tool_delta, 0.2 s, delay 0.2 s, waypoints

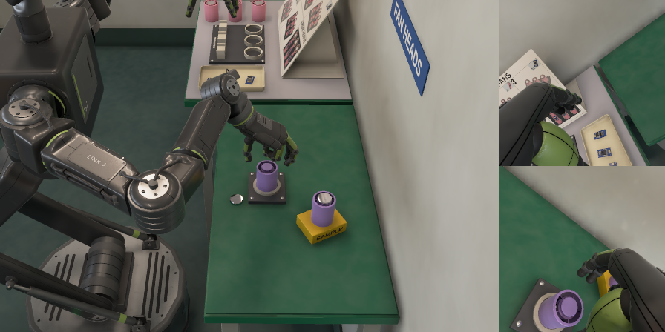R 40 848 927, -2 100 1, 100 2 -3, 74, tips 15 2 124, 24 91 125, 6 91 125, -10 40 61, -22 40 54. L -103 680 1310, 0 100 0, -100 0 -3, 96, tips 15 12 123, 21 -106 124, 4 -106 125, -13 -107 122, -28 -104 102. Camera 952, 0 69 73, 100 0 0

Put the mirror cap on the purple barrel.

R500500496500500500497t500502501i500499500m500500500r500500504l501499505 L500500500500500500500
